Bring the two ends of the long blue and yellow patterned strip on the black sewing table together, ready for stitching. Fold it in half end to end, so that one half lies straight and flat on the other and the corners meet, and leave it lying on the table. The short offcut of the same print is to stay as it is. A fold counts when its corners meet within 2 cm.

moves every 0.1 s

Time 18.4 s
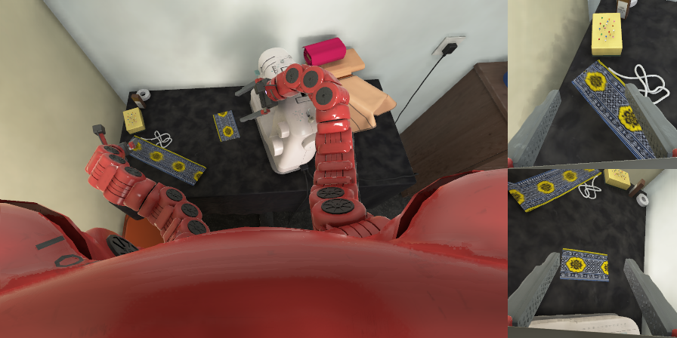C567 R485660376428568514481462590080e549626321 L379682352469572562589499545080e441644284

done
